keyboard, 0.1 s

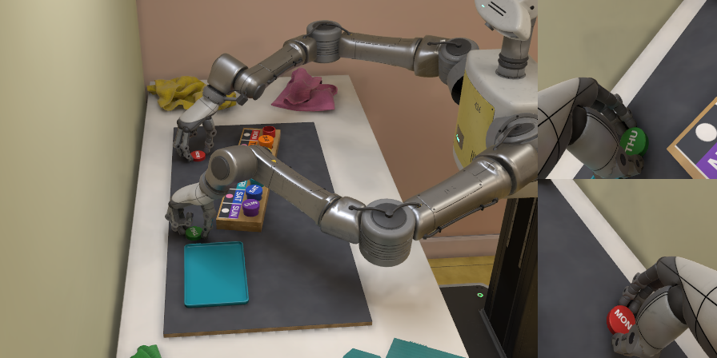R -188 986 1665, 1 100 0, -87 0 -49, 36, tips 14 24 134, 26 76 136, 7 76 135, -11 44 66. L -169 986 1322, 0 100 0, 94 0 -35, 35, tips 14 -23 134, 26 -75 135, 7 -75 135, -11 -44 68. Base. Camera 1015, 0 54 84, 100 0 0

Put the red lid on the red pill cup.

R> d7 r12 w3 x15 L> r12 w1 x15 index -1 1 0
